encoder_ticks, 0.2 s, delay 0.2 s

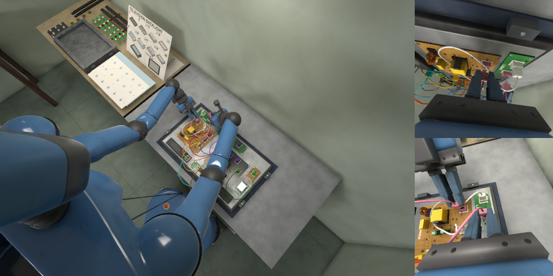R joints -15 35 50 43 -68 105, 644 78 87, 14 70 -70, 98 -20 0, 17. L joints 8 33 53 39 -100 -108, 588 149 77, -13 -65 -75, 98 -20 0, 17. Torso joints 723. Base. Camera 169 -284 1155, 30 26 -92, 55 -83 -6
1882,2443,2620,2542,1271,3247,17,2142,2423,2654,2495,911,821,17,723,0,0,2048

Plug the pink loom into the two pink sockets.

1883,2451,2582,2551,1292,3224,0,2142,2436,2619,2492,928,807,0,722,0,0,2048
